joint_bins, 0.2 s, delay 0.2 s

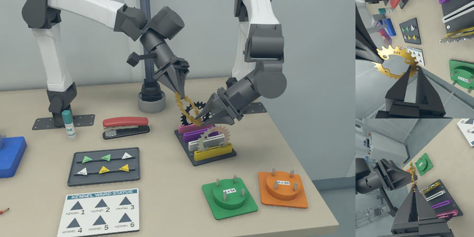R joints 73 0 107 27 120 -98, 300 66 1017, 65 45 -61, -10 -75 -66, 2. L joints 11 3 104 51 39 -2, 342 113 967, 8 -81 -58, 43 56 -71, 19. Camera 961 -15 1408, -82 9 -57, 12 99 -1

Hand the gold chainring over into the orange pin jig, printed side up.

128 128 128 128 129 128 152 128 128 128 128 128 126 45
